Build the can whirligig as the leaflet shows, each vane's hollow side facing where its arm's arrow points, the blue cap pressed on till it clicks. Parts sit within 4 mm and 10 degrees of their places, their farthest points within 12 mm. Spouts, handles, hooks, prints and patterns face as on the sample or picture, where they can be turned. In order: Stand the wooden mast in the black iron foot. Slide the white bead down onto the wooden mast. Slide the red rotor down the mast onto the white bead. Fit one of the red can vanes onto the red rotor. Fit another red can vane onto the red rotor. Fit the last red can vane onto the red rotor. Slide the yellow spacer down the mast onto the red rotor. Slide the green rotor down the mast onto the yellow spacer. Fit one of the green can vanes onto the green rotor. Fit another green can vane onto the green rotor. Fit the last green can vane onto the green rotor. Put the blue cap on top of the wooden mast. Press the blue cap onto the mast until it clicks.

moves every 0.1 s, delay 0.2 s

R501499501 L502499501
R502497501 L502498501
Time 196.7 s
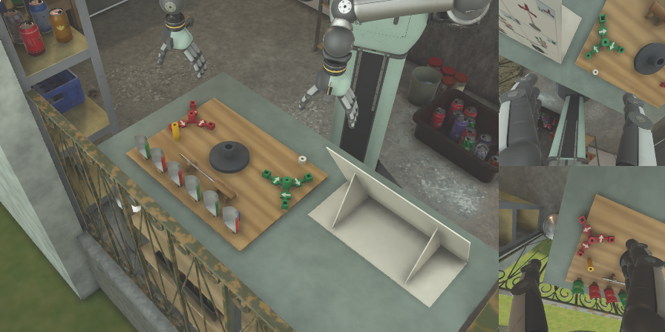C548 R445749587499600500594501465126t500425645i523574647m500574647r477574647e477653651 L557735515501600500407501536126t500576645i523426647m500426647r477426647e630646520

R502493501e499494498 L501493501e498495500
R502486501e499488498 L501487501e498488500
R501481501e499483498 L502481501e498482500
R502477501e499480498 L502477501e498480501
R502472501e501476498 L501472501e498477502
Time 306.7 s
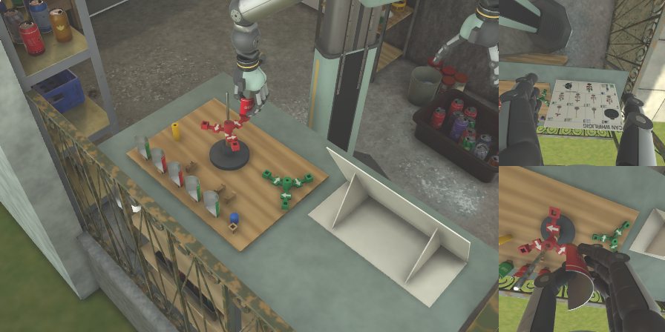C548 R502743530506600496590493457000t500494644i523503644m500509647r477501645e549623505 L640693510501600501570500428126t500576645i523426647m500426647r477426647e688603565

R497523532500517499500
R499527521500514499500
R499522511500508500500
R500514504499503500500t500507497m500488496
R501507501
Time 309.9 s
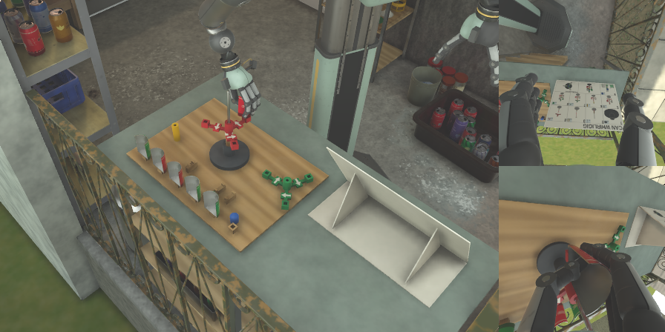C548 R500765549532590469573456448000t500500641i523507646m500513649r477502645e494646526 L640693510501600500570500428126t500576645i523426647m500426647r477426647e688603564

R499511500
R499513499
hold
hold
R499508498
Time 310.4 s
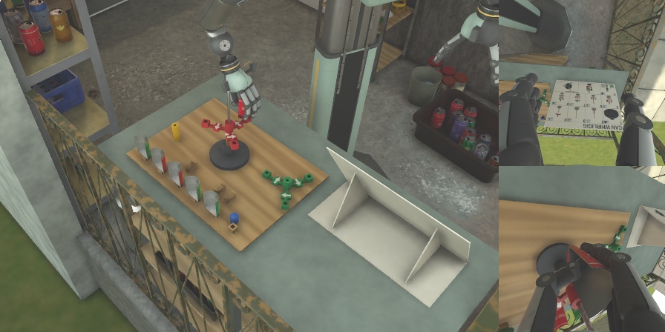C548 R500767549533589469573455448000t500502640i523507646m500514649r477503645e492647528 L640693510501600500570500428126t500576645i523426647m500426647r477426647e688603564

R499504498
R499501498499500499500
R500498499
R500498499
hold
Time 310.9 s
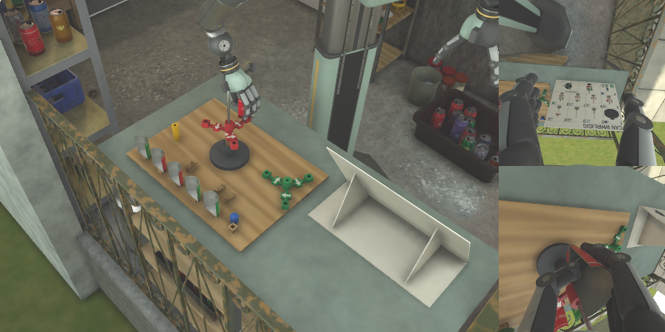C548 R500767549533590470573456448000t500501640i523507646m500513649r477502645e493646527 L640693510501600500570500428126t500576645i523426647m500426647r477426647e688603564

hold
hold
hold
hold
R500498500t500502499i500498499m500494498r500499500
R500496500t500499500i500499500m500499500r500501500
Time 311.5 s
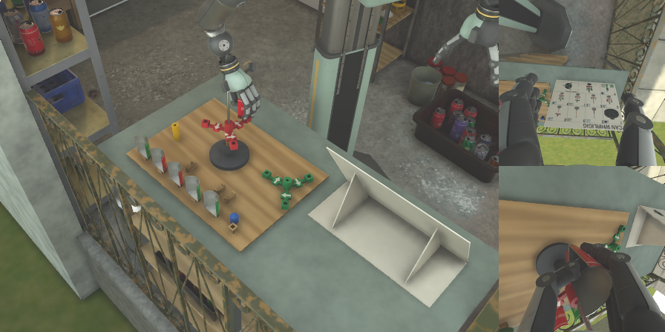C548 R500766549533589470573455448000t500500641i523507647m500513649r477502645e493646527 L640693510501600500570500428126t500576645i523426647m500426647r477426647e688603565

R500496501i500501500m500501500
R500495501r500501500
R501494501t500499500i500501500m500501500r500501500
R501493501i500501500r500502500
R501489502t500495500i500505499m500504499r500506500e502490499
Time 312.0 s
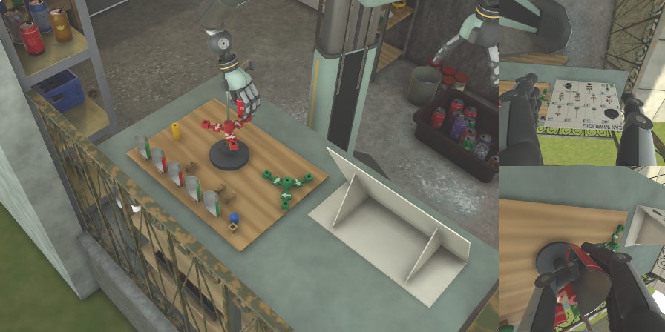C548 R500765548533589469573455448000t500499641i523508647m500515650r477503645e494646526 L640693510501600501570500428126t500576645i523426647m500426647r477426647e688603565

R501483503t500487502i500508500m500504498r500510501e502483500
R502474505t500483503i500510500m500505498r500513501e505478499
R502465505500499500500t500483502i500511500m500507498r500514501e510472497
R499460504501494501500t500485502i500512500m500508499r500513501e516465495
R494459501502490502500t500486501i500511500m500509499r500512500e522458494
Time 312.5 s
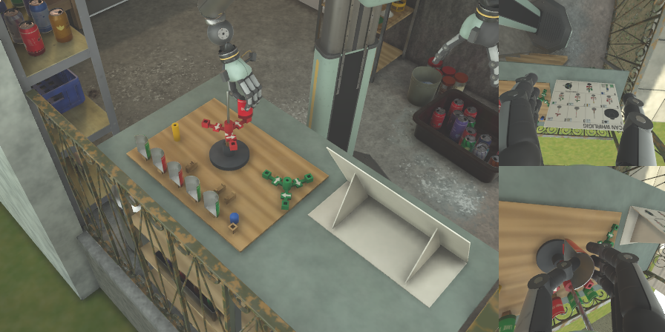C548 R500755549533589469573455448016t500486644i523517647m500519648r477514646e495639526 L640693510501600501570500428126t500576645i523426647m500426647r477426647e688603564

R487461496503486504500i500507500e525457498
R480465491503484505500i500503500r500505500e527466496
R473470486503482505500
R470476482503482505500
R469483479502483505500
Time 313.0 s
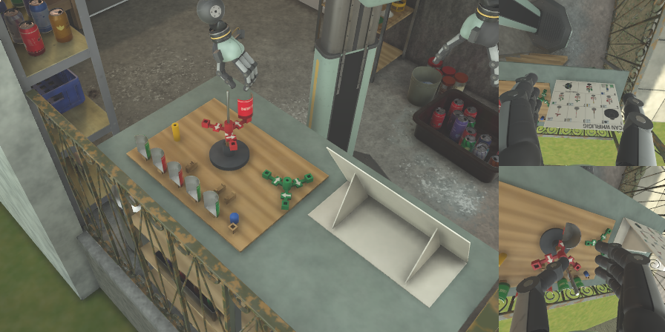C548 R493734547533593481586462465041t500470645i523529647m500529647r477528647e507619524 L640693510501600501570500428126t500576645i523426647m500426647r477426647e688603564

R468489477501483505500
R469497475501482506500
R470503474501482506500
R472510474500483506500
R474516474500483506500
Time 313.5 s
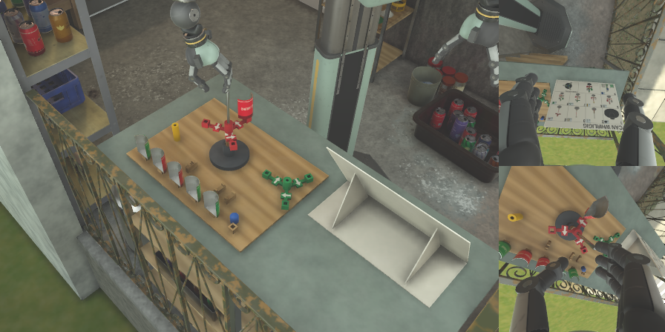C548 R475728534527596495596473495042t500469645i523529647m500529647r477529647e515616520 L640693510501600500570500428126t500576645i523426647m500426647r477426647e688603565

R477521475499483506500
R479524477499483506500
R480528478499483506500
R481529479498483506500
R483531482497483506500
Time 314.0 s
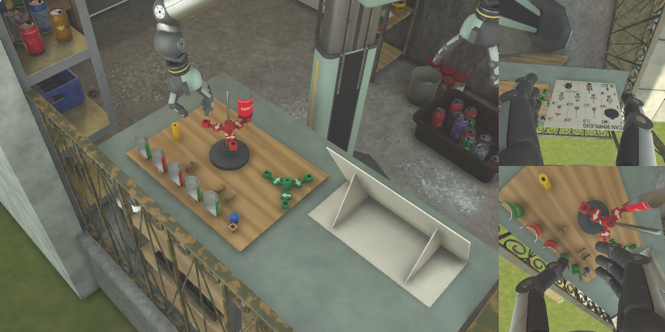C548 R463738521518598502595482524042t500469645i523529647m500529647r477529647e512625517 L640693510501600500570500428126t500576645i523426647m500426647r477426647e688603565

R484533484497483506500
R485534485497483506500
R487535487497483506500e497535496
R490535491497484506500
R493533494497486505500
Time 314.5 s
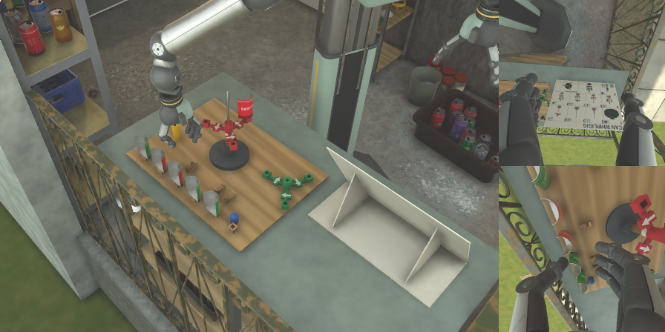C548 R452756510507600503584493554042t500469645i523529647m500529647r477529647e509640515 L640693510501600500570500428126t500576645i523426647m500426647r477426647e689603565

R497525497497491503500
R499516501498495501500
R501507502
R501501501
R501499501
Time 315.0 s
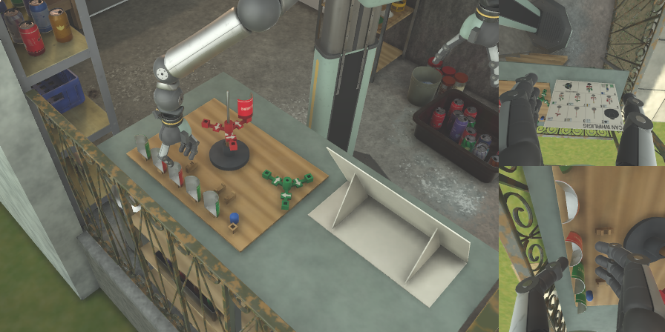C548 R448773506500600499570500571042t500469645i523529647m500529647r477529647e508653514 L640693510501600500570500428126t500576645i523426647m500426647r477426647e689603565

hold
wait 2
R500503502500500501500t500504500i500496500m500496500r500496500
R500508502t500505500i500495500m500495500r500495500
R500514502t500505500i500495500m500495500r500495500
R500520502500501500500t500505500i500495500m500495500r500495500
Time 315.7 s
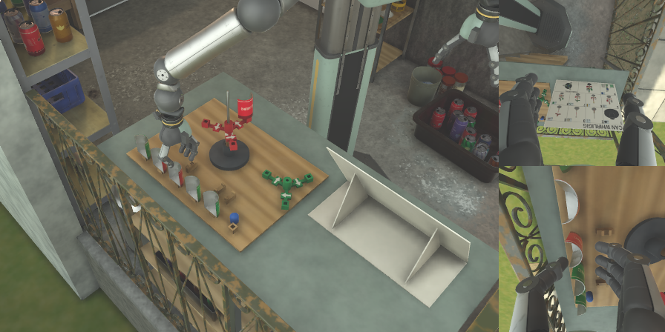C548 R448774506500600499570501571041t500470645i523528647m500528647r477528647e508654514 L640693510501600500570500428126t500576645i523426647m500426647r477426647e689603565

R500523502t500505500i500495500m500495500r500495500
R501523502t500505500i500495500m500495500r500495500
R501520502500500501500t500505500i500495500m500495500r500495500e498522503
R501516501t500505500i500495500m500495500r500495500e501522502
R502511501t500505500i500495500m500495500r500495500e501517502
